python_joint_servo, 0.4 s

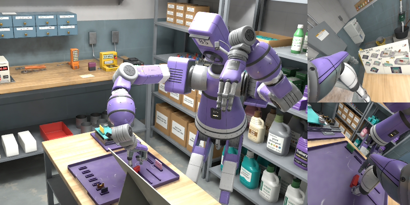R joints -50 143 40 80 -42 80 36, 434 -252 42, -1 0 -100, -96 28 1, 32, tips 15 14 125, 15 78 125, 6 43 74, -10 40 66. L joints 127 25 -47 84 59 -114 43, 568 123 454, 0 0 -100, -100 0 0, 96, tips 15 12 123, 21 -106 124, 4 -106 125, -13 -107 122. Torso joints 412. Base. Camera 1639 302 834, -87 -35 -35, -39 92 4
right.servo_j([-0.871, 2.494, 0.704, 1.403, -0.729, 1.392, 0.631])
right.gripper.move(0.032)
right.move_thumb(0.015, 0.014, 0.125)
right.move_index(0.015, 0.078, 0.125)
right.move_middle(0.006, 0.043, 0.074)
right.move_ring(-0.010, 0.040, 0.066)
left.servo_j([2.208, 0.434, -0.828, 1.470, 1.033, -1.984, 0.751])
left.gripper.move(0.096)
left.move_thumb(0.015, 0.012, 0.123)
left.move_index(0.021, -0.106, 0.124)
left.move_middle(0.004, -0.106, 0.125)
left.move_ring(-0.013, -0.107, 0.122)
torso.move(0.412)
base.move(0.000, 0.000, 0.000)

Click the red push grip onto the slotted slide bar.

right.servo_j([-0.901, 2.506, 0.700, 1.383, -0.731, 1.370, 0.617])
right.move_thumb(0.015, 0.014, 0.124)
